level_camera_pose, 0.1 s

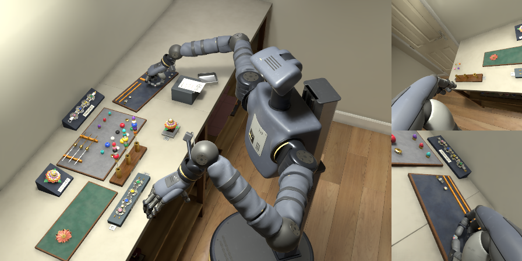R -194 1396 1779, -4 100 0, -100 -4 -4, 0, tips 18 35 106, 19 57 108, 7 43 65, -10 41 58, -21 41 53. L -73 1046 783, 0 100 0, 96 0 28, 96, tips 15 12 123, 21 -106 124, 4 -106 125, -13 -107 122, -28 -104 102. Base. Camera 1420, 1 69 72, 100 -1 0
R451849695496600500400496496000t500500500i500500500m500500500r500500500l500500500 L482762446500600500596500528096t500500500i500500500m500500500r500500500l500500500 B500500500

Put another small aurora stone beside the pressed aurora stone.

R451842689496600500400496496000t500504499i501497499m500501499r499501499
